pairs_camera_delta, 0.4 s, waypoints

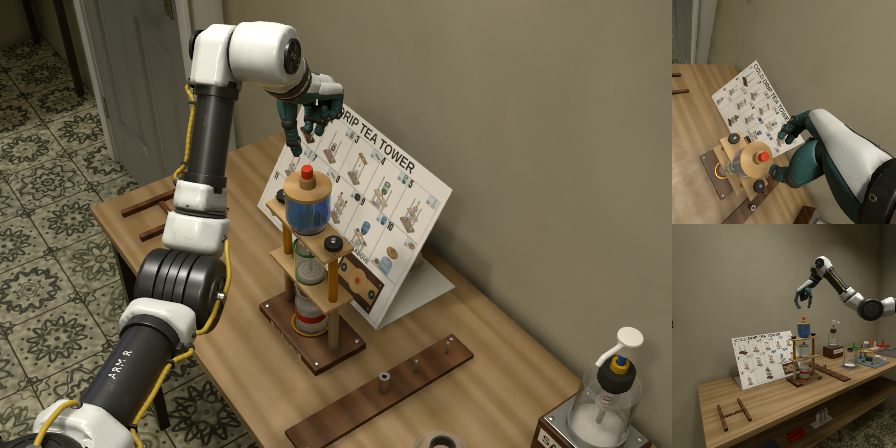R -45 -129 1201, 4 75 66, 43 -61 67, 41, tips 14 19 125, 24 75 126, 6 75 125, -10 41 63, -22 40 57. Base. Camera 1148, 0 -74 -67

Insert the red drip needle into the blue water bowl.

position x=-2 y=-4 z=-2 rotation rx=+0.1 ry=+0.0 rz=-0.1 grip=-1 thumb thumb_x=+1 thumb_y=+1 thumb_z=+0 index index_x=+0 index_y=+0 index_z=+0 middle middle_x=+0 middle_y=+0 middle_z=+0 ring ring_x=+0 ring_y=-1 ring_z=+3 little little_x=+1 little_y=+0 little_z=+2 | base forward=+0 left=+0 turn_left=+0.0
